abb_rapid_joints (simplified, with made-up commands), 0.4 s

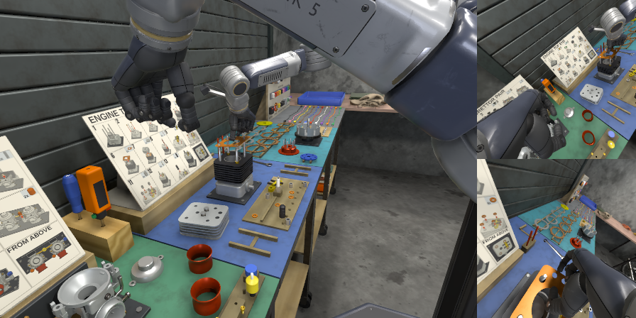R joints -6 80 -95 42 56 -100 136, 610 -68 175, 13 2 -99, 10 -100 -1, 19, tips 17 23 107, 17 70 108, 7 45 63, -10 43 56, -22 42 51. L joints 80 75 -54 81 91 -91 -20, 461 439 356, -6 -17 -98, -94 35 0, 8, tips 17 -30 106, 18 -63 108, 7 -43 74, -10 -40 66, -21 -39 59. Torso joints 674. Base. Camera 231 735 457, 39 -84 -37, -91 -41 -4
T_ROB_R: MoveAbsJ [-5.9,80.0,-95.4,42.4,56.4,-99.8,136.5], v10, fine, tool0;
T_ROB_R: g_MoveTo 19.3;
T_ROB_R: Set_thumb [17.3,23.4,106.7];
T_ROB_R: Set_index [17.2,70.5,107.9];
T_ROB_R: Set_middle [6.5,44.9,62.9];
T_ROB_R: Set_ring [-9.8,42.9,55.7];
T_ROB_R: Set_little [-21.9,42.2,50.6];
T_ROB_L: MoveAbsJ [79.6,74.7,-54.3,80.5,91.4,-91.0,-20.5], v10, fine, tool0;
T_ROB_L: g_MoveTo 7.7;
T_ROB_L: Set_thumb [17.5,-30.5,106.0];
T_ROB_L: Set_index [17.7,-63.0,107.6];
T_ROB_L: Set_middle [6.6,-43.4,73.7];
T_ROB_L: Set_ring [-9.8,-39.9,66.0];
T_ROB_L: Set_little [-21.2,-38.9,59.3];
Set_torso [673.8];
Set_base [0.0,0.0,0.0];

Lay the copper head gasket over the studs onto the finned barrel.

T_ROB_R: MoveAbsJ [-5.9,79.7,-95.4,42.4,56.3,-99.6,136.6], v10, fine, tool0;
T_ROB_R: g_MoveTo 4.1;
T_ROB_R: Set_thumb [17.3,30.9,103.7];
T_ROB_R: Set_index [18.3,63.0,104.9];
T_ROB_R: Set_ring [-10.1,42.6,55.9];
T_ROB_R: Set_little [-21.6,42.3,50.5];
T_ROB_L: Set_thumb [17.4,-30.4,106.0];
T_ROB_L: Set_index [18.5,-63.3,107.8];
T_ROB_L: Set_ring [-9.8,-40.0,66.1];
T_ROB_L: Set_little [-21.0,-39.0,58.9];
Set_base [0.2,-0.2,0.0];
